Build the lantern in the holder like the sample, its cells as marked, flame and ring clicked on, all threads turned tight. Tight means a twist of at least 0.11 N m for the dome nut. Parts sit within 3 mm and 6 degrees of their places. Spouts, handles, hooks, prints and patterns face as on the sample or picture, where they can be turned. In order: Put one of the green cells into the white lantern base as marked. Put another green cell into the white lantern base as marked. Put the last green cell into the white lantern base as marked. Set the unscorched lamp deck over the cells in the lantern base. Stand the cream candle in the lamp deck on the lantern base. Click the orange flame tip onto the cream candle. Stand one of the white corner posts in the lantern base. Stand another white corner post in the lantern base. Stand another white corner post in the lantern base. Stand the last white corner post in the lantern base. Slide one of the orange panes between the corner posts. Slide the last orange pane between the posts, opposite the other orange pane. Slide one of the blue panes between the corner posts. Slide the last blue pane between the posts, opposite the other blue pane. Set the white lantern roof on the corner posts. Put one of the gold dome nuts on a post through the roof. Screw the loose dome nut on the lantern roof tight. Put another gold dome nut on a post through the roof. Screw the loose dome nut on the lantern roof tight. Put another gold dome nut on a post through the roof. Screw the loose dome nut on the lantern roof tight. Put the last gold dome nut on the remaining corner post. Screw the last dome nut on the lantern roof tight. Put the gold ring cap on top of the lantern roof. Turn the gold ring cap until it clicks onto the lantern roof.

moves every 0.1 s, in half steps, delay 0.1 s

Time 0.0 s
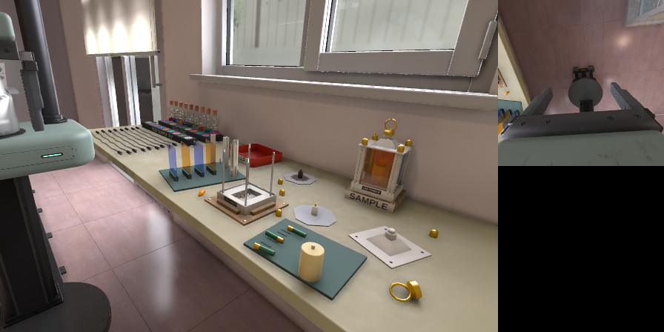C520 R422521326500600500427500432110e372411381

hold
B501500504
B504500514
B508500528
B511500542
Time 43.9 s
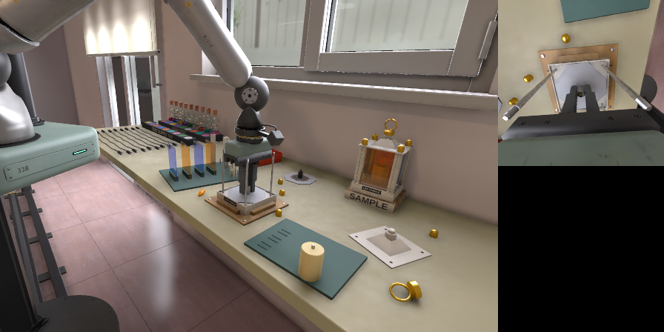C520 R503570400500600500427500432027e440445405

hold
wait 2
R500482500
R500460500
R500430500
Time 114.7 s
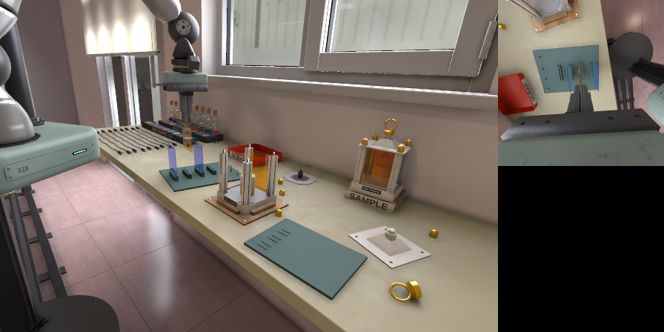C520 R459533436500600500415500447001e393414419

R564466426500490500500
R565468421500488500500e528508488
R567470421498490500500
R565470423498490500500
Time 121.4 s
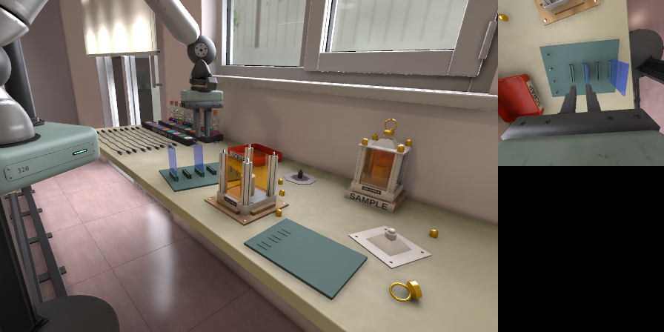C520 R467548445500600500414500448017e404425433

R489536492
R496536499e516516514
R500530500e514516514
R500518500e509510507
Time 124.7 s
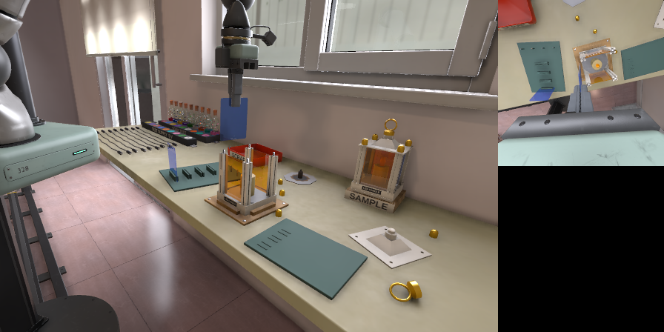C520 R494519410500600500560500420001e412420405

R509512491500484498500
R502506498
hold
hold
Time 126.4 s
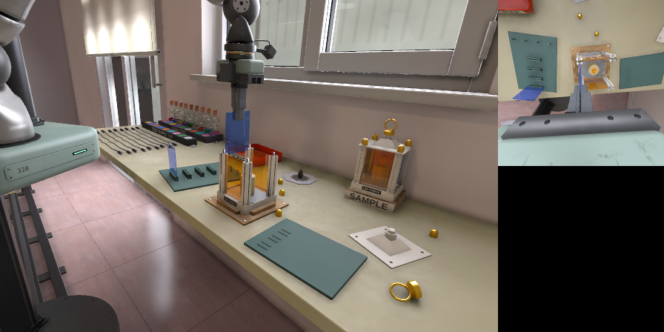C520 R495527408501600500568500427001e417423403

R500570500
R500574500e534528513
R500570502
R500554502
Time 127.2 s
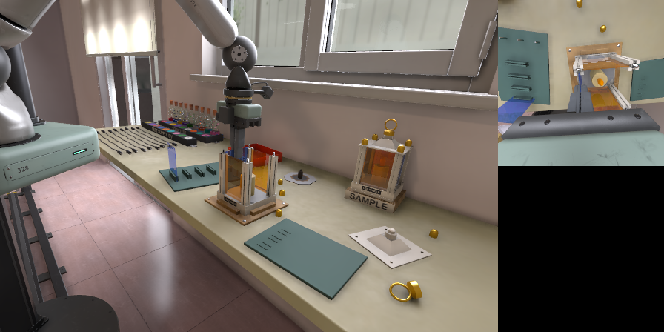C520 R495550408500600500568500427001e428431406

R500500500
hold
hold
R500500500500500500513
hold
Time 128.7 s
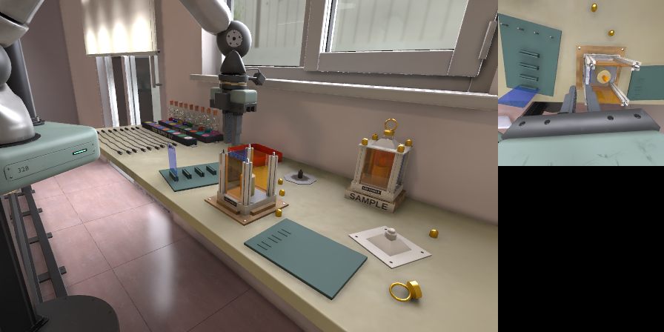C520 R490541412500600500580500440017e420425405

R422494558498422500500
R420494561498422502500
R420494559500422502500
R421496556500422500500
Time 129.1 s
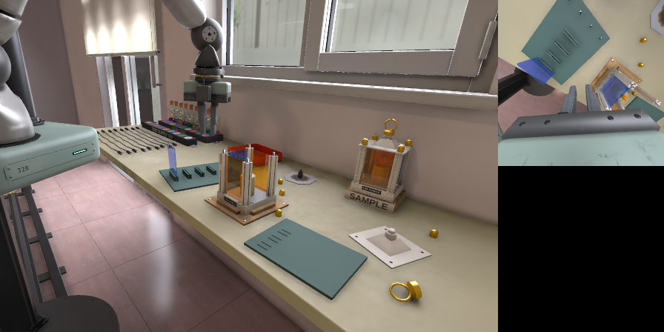C520 R471539426500600500600500501017e408417404

R427502553500428500500
R438512548500438502500e479494511
R464526528500464502500
R485538510500488502500
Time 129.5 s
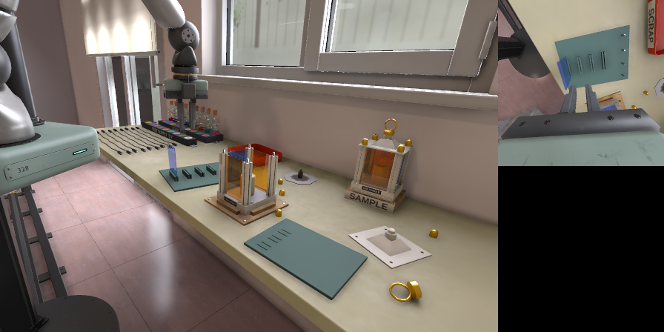C520 R457540436500600500588500547017e404415405

R498528502
R500508500502500500500
hold
hold
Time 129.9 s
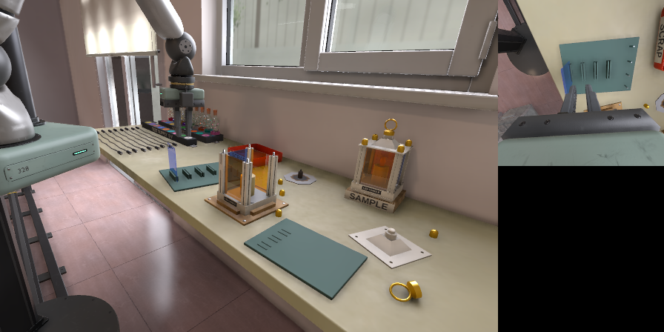C520 R455545438500600500585500552017e406417407

R495502497
R487504492
R476508485
R469514482
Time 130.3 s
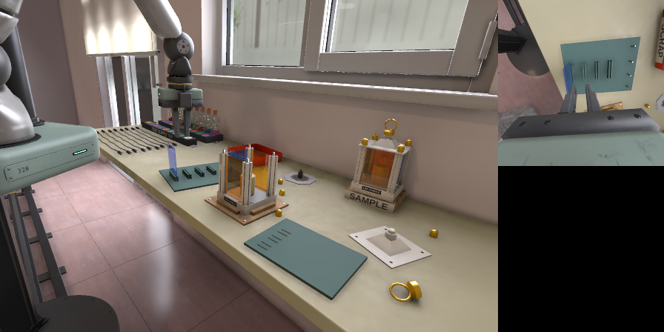C520 R453546436500600500586500552017e405416406

R473522484
R482530491
R491534495
R498534498498500500500
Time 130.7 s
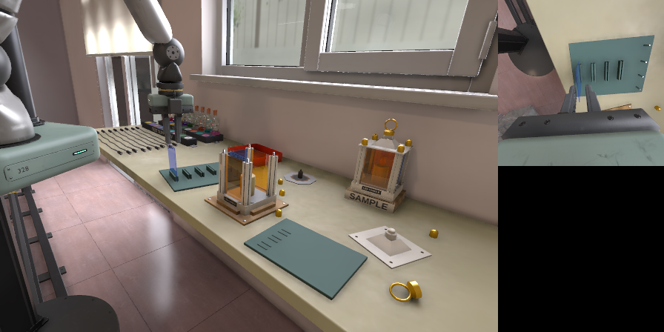C520 R449550433500600501586500552017e406416406

R500526500
R500516502
hold
R500502500
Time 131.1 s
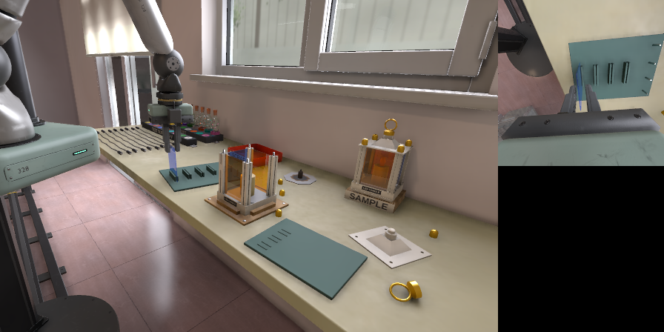C520 R448556433500600500586500552017e410419409

R500500500500500500497
hold
R500500500500500500497
R500500500500500500497
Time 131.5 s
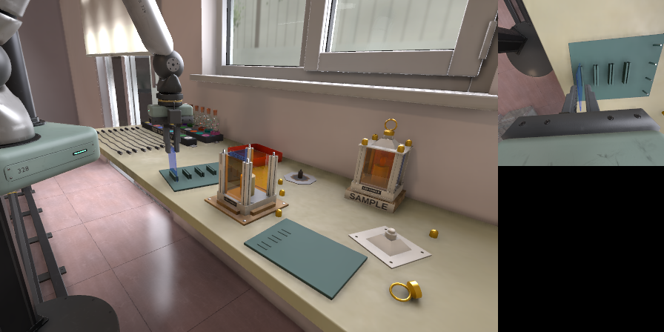C520 R448556433500600500586500552014e410419409

R500500500500500500497
hold
R500500500500500500497
hold
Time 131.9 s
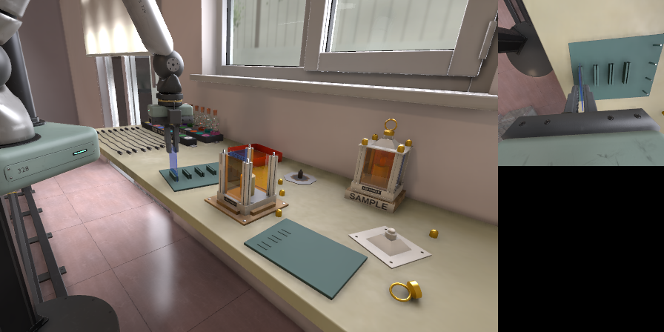C520 R448556433500600500586500552002e410419409

R500500500500500500497
hold
hold
R500482500
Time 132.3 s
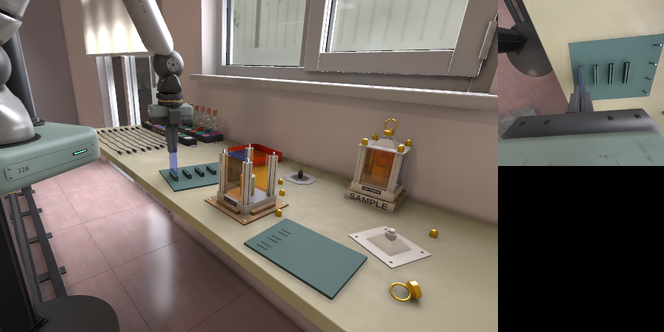C520 R448556433500600500586500552001e410419409

R500458500
R500428500
R500406500
R500396498
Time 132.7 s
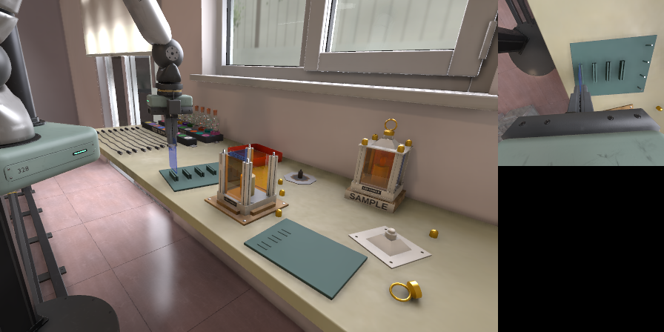C520 R448544433500600500586500552001e399413403

R500392500
R502392500
R504396499500502500500
R517416493499504496500
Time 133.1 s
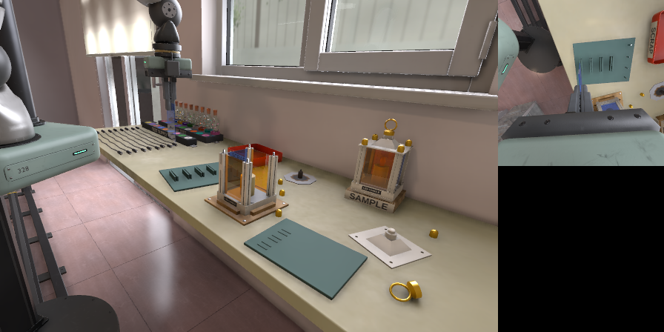C520 R448523433500600500586500552001e386408399

R536442484497506494500
R565476474497510490500
R588504467496514484500
R597520461495516481500
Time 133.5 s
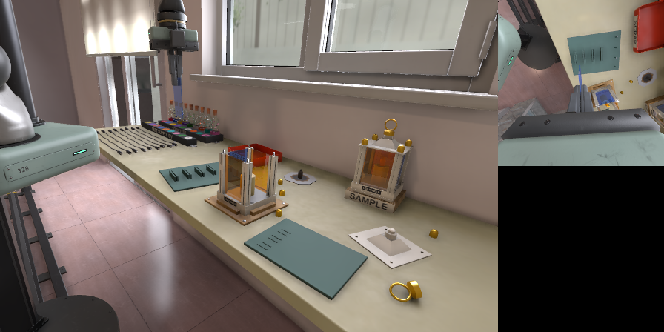C520 R456510430505600498588497547001e382407397

R601524459497516480500
R603524456497516480500
R603526456497518478500e557520514
R603526458499518478500e557522516
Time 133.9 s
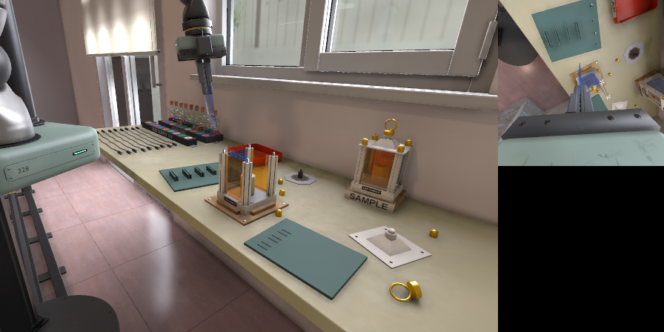C520 R481515420520598493592484535001e398412399

R603524460499516478500
R605524458499516478500
R603524458501516478500
R603524456501516478500
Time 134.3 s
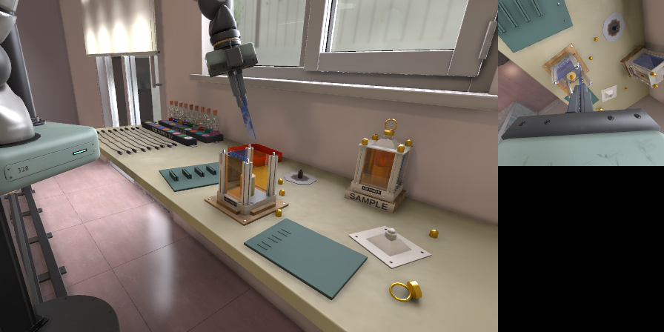C520 R501520412532594490592471525001e408416401

R603524458501516478500
R603524460501514478500
R603524458503514477500
R603524458502516475500
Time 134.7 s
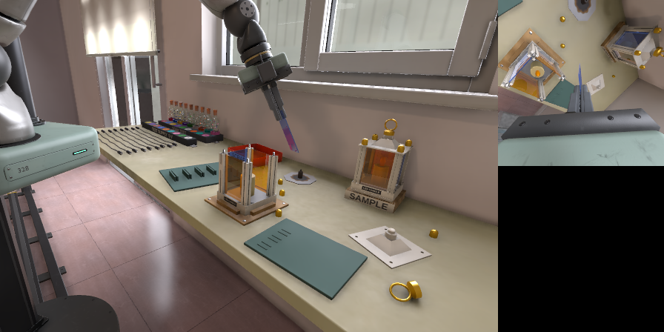C520 R526526402547587486588455512001e424428402

R603524458502514475500
R603522460503514477500
R603522456505514477500
R603524460504512475500
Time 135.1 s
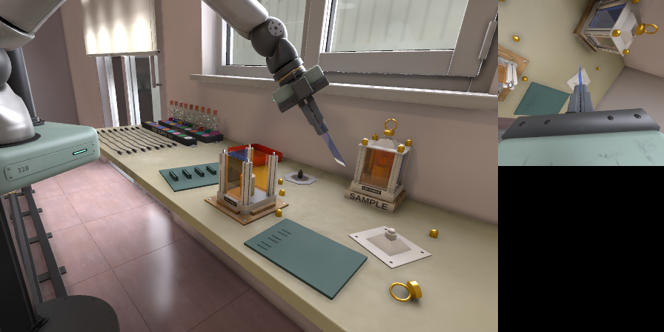C520 R549530392559579481580441501001e438441403

R601522459504512475500
R601522461507512477500
R603524458507512477500
R599526461507510477500
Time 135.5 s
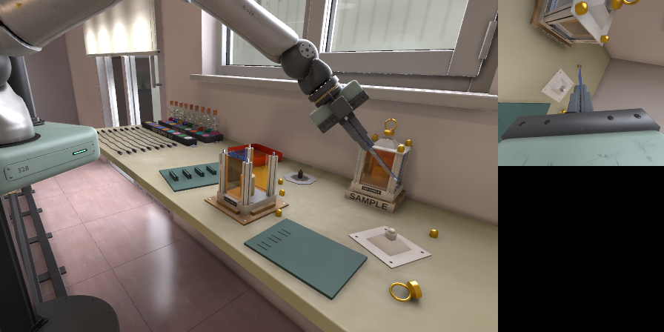C520 R571535383569569478569428491001e450460401

R592530464507510477500
R571542471505508481500
R550556480504504485500
R529568492
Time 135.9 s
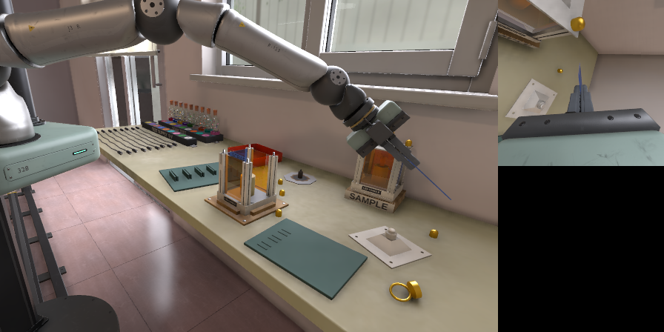C520 R588542376576560476558420484001e457479397

R512574496
R502558502
R500536500
R500516502
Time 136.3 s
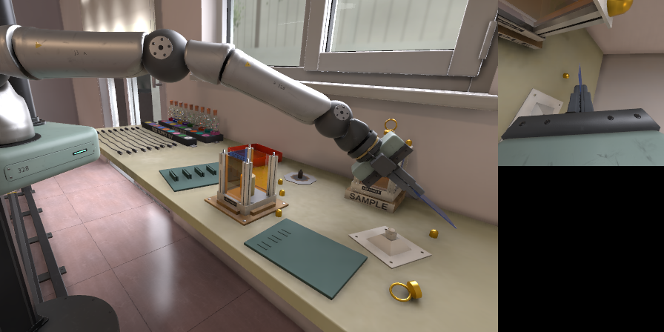C520 R591556375578558476555418483001e459495395

hold
R500500500
hold
R500502500
R500504500
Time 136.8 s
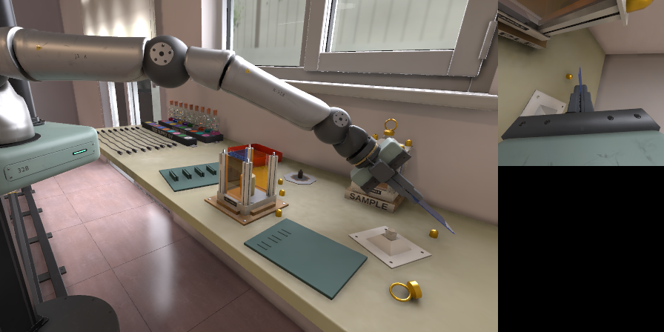C520 R591558375578558476555418484001e459497394

R500510500
R500518500
R500524502
R497522505500502500500
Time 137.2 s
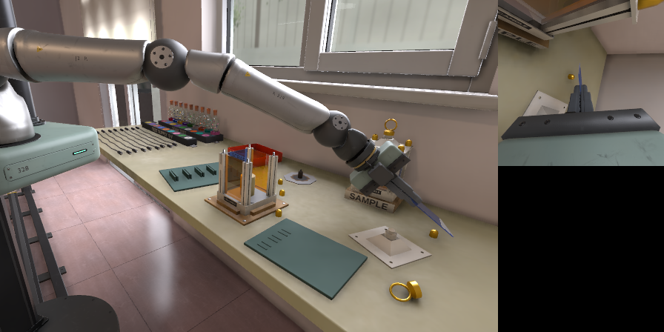C520 R591560375578558476555418483001e459499394

R491518507500502502500
R484506513501502504500
R478500513503504506500
R474498518503506508500
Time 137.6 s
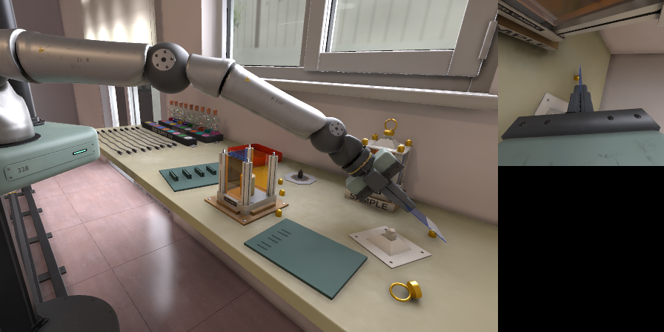C520 R590564377577559476556419483001e459499397

R475498520503506508500
R476498518501504508500
R476498518503504508500
R475498520503504508500
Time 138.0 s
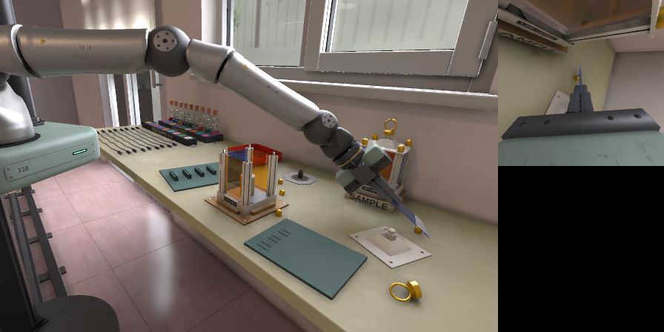C520 R584563381573563474559422479001e458489404

R475498520503504508500
R476496518503504508500
R476498518503504508500
R476498518503504508500e491480522
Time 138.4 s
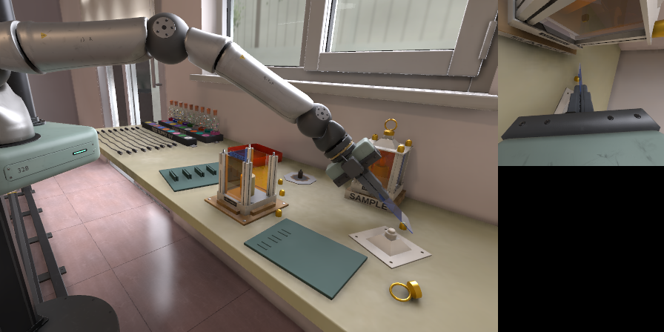C520 R578562385569567473562426475001e456483408

R476498516503504508500e491480522
R476496518501504508500e490478516
R478496515501504508500
R478498517503504506500
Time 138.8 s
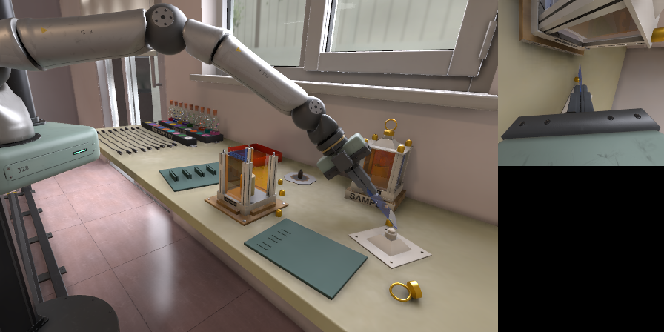C520 R574561388565571472565429472001e455480411

R480494515503504504500
R483492511503504504500
R489482510503502504500
R496472503
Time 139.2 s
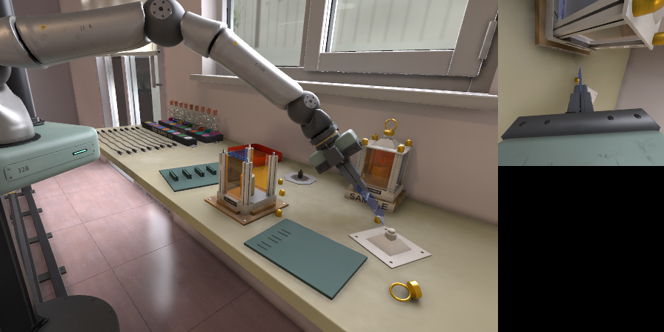C520 R569560392561574472567432469001e453474414

R502468500
R504474499
R502484500
R502492500
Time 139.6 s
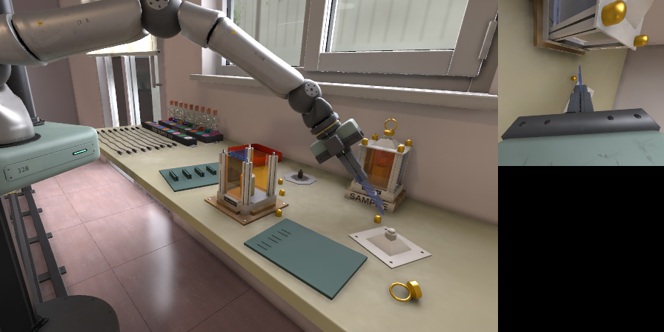C520 R569554392561574472567433469001e452471413

R502496500
hold
hold
R482476499505504505500
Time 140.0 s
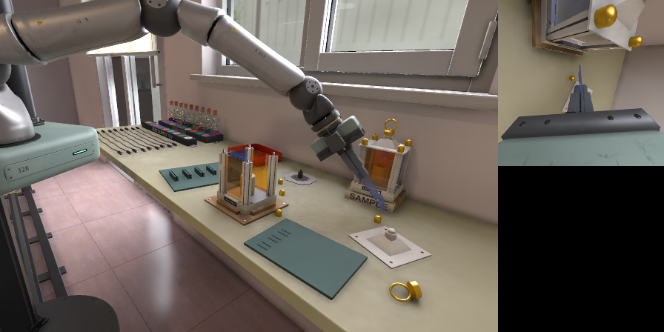C520 R569553392561574472567433469001e452471412

R460454500510506511500
R435446500515510518500
R419454502520512523500
R411452503522514525500
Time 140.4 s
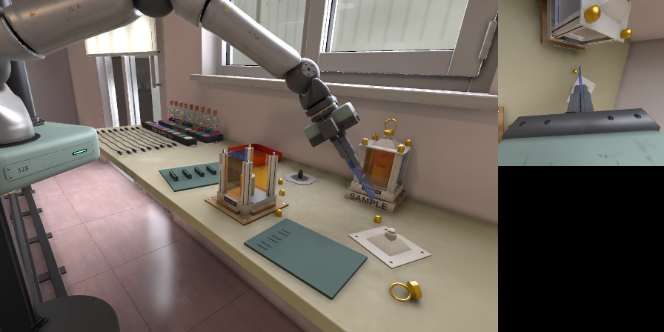C520 R561546392554580475570441461001e448460410

R407452502522516527500
R408454504521516529500
R409454501520516527500
R410454503518516528500
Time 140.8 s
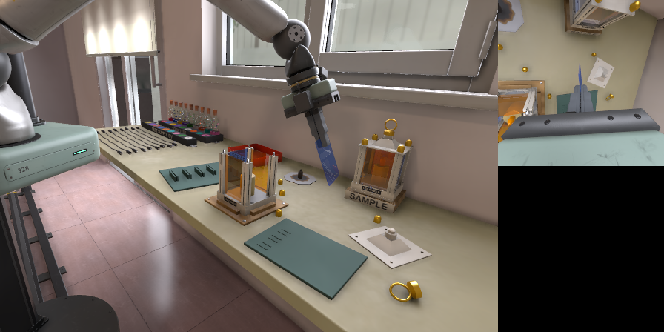C520 R541535392535592483575462445001e439443403

R407452502519516530500
R408450504517516530500
R411454501514516528500e464464489
R428474503512514525500e477478493
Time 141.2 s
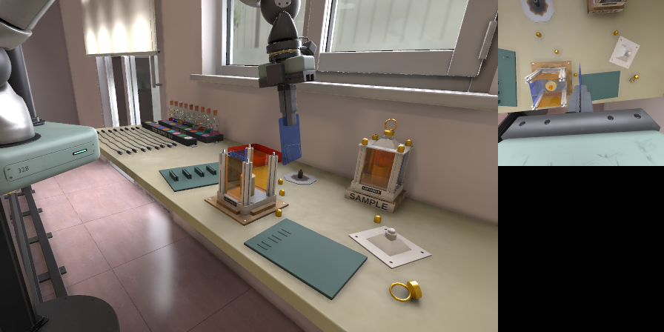C520 R521524393514599493572486433001e430432398

R450494501509510519500e489490494
R474502500506506511500
hold
hold
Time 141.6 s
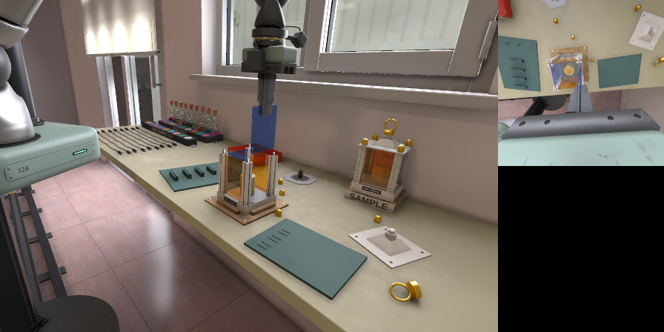C520 R510521393500600500568500427001e426428396

hold
R500506498
R500514498
R502520500
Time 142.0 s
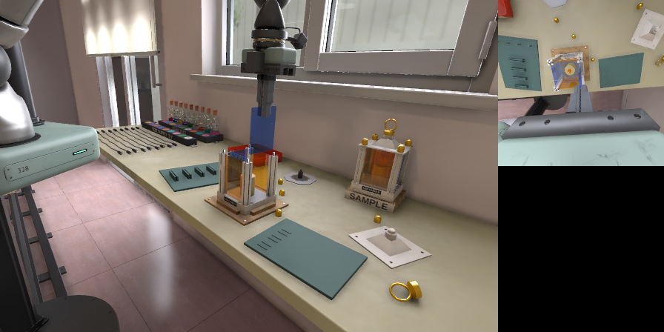C520 R510522393500600500568500427001e426429396

R502522500
R500518500
R500510500
hold
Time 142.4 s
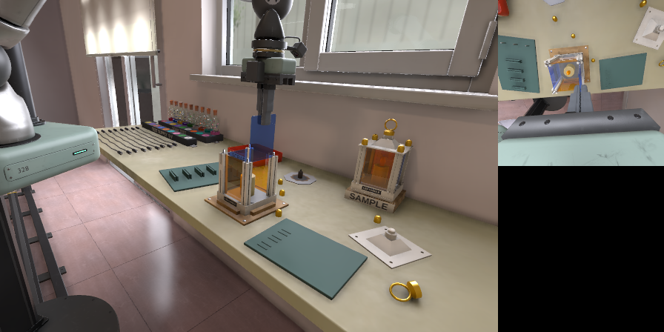C520 R510526393500600500568500427001e428430396

R500502500
hold
hold
R500514500
R500530500
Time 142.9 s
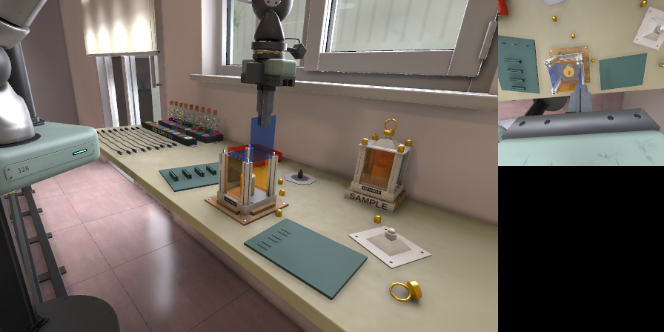C520 R510527393500600500568500427001e428430396

R500552500
R500568500
R500574500
R500570500
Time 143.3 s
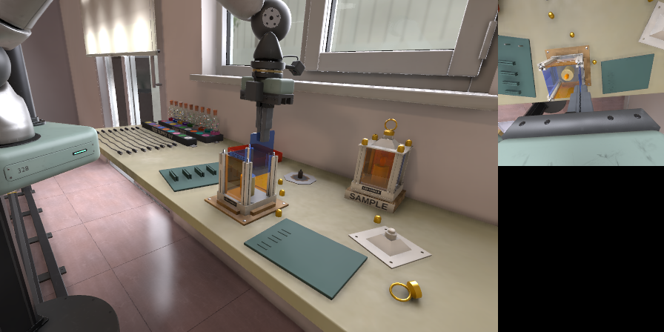C520 R510537393499600500568500427001e432434396

R500554500
R500536500
R500520500
R500510500
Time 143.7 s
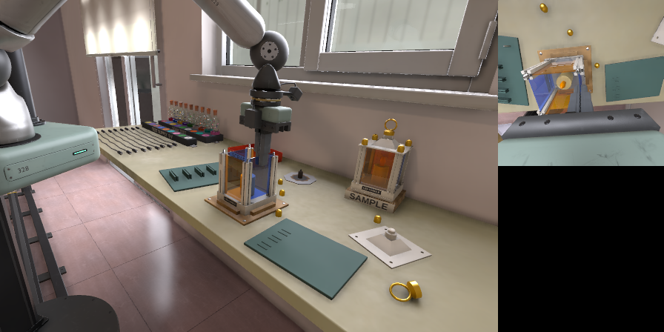C520 R510549393499600500568500427001e436439396

R500504500
hold
hold
R500500500500500500513
hold
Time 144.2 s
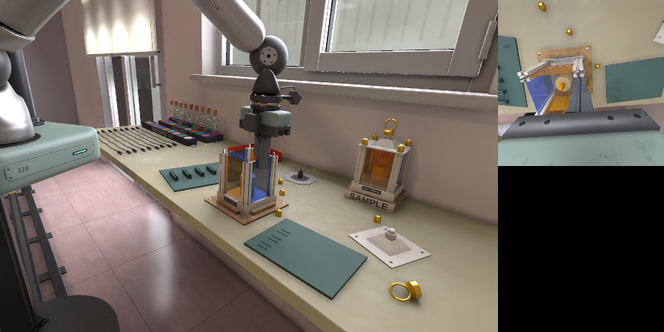C520 R510551393500600500568500427001e437439396

hold
hold
hold
hold
R500476500
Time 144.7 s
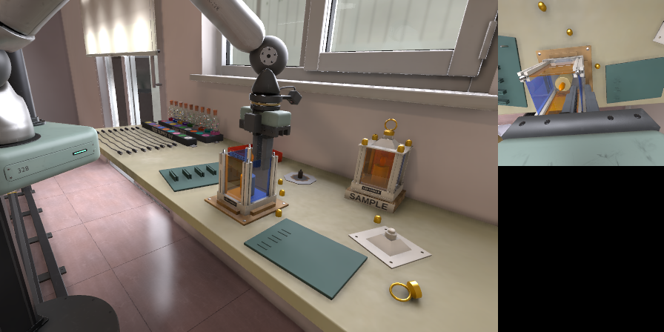C520 R510551393500600500568500427014e437439396

R504454499500500498500
R521452491501506494500
R543466479502512490522
R570494465504518483500
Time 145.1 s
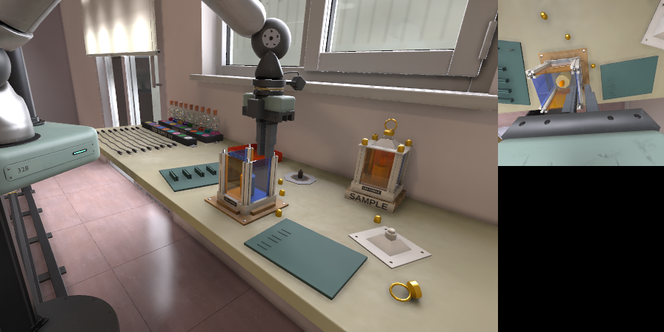C520 R513542392503600501566499425015e434436396

R589520456505524477500
R596534453506526475500
R598534451508526473500e541554476
R598534453510526472500e538558472
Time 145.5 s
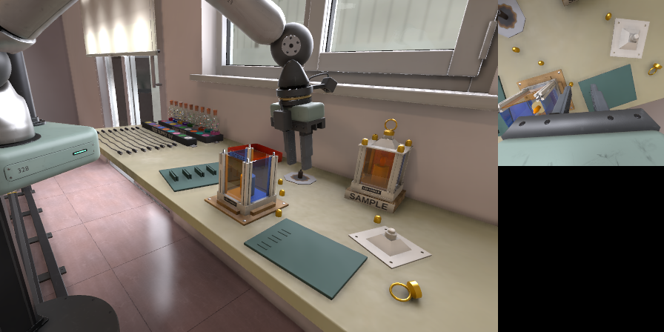C520 R535547381522597503548492413036e443447390

R598534453512524472500e537564466
R598534453512524474500e537572462
R598532453514524474500e536580460
R598532453516524473500e532588459
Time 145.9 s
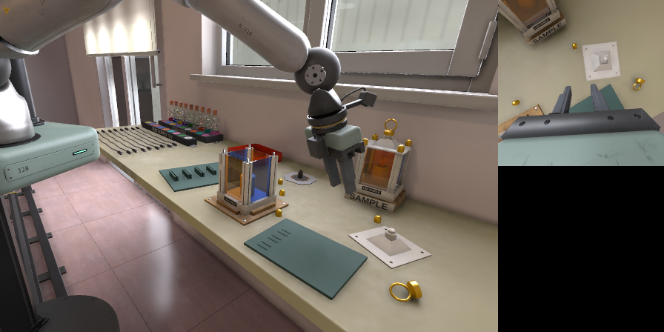C520 R554554372539592506532492406036e449458384

R594534454516524473500
R579538462513518478500
R556540471510514484500
R530526485
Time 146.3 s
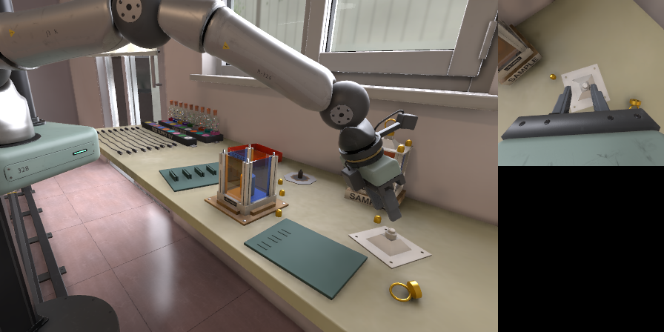C520 R572561363554584508516499401036e456479376

R512508496501502496500
R502498500
hold
hold
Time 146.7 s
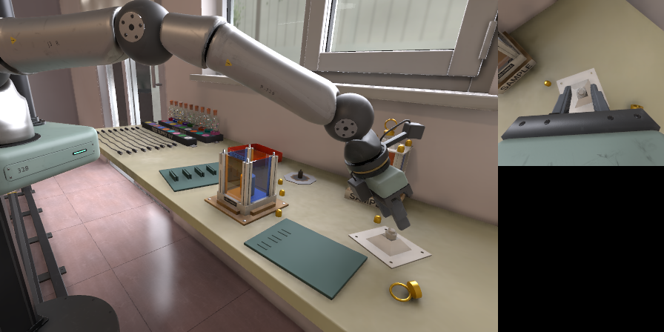C520 R574563362556582508514500401036e457486375

R500518500
R502536500
R502538500
R500526500
